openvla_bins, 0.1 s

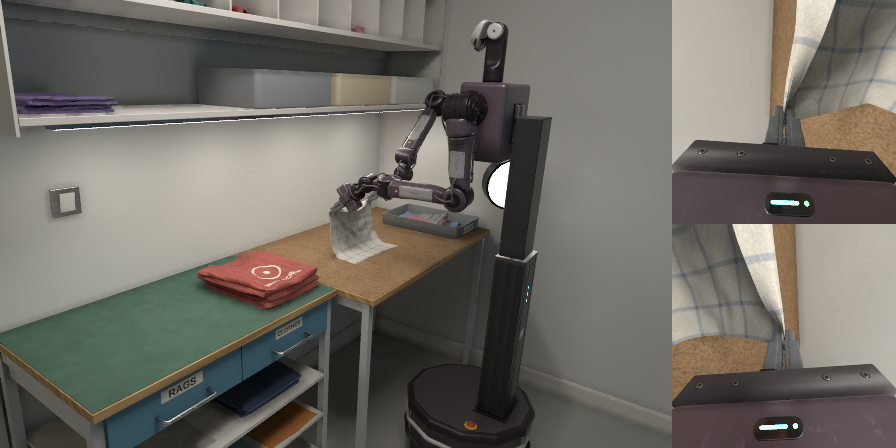R 159 -117 2271, -63 47 61, -49 -86 16, 2. L -6 -61 2056, -64 47 61, 49 86 -15, 3. Base. Camera 1517, 3 -96 -28

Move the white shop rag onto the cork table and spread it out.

122 134 135 126 129 126 4 122 134 134 125 129 124 2 128 128 128
